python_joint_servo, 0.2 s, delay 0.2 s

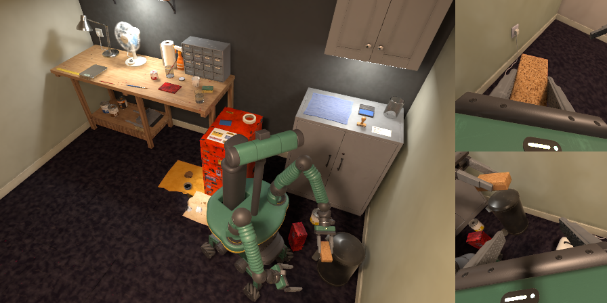R joints 46 18 20 130 68 54 42, 463 -167 644, 44 69 -57, 85 -53 0, 110. L joints 23 15 14 135 96 41 38, 501 89 638, 55 -61 -57, -74 -67 1, 57. Torso joints 246. Base. Camera 651 -881 2227, -50 51 -70, 71 70 0
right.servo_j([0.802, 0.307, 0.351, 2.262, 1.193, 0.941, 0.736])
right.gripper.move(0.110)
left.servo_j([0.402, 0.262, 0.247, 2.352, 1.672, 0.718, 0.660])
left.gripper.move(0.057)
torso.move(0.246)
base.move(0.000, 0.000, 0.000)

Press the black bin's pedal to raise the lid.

right.servo_j([0.801, 0.295, 0.348, 2.257, 1.185, 0.951, 0.752])
left.servo_j([0.401, 0.248, 0.243, 2.349, 1.655, 0.720, 0.685])
left.gripper.move(0.047)
torso.move(0.203)
